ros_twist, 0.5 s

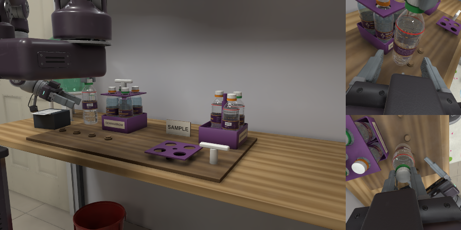R 397 136 236, 0 0 -100, -99 13 0, 29. L 365 187 142, 48 -77 -42, -85 -53 1, 80. Base. Camera -407 -692 315, 86 47 -20, 48 -88 0

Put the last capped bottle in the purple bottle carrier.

right_twist: {linear: {x: -0.001, y: -0.001, z: 0.000}, angular: {x: 0.00, y: 0.00, z: 0.00}}
right_gripper: {position: 0.021}
left_twist: {linear: {x: -0.001, y: -0.001, z: 0.001}, angular: {x: 0.00, y: 0.00, z: 0.00}}
left_gripper: {position: 0.080}
cmd_vel: {linear: {x: -0.015, y: -0.020}, angular: {z: 0.000}}
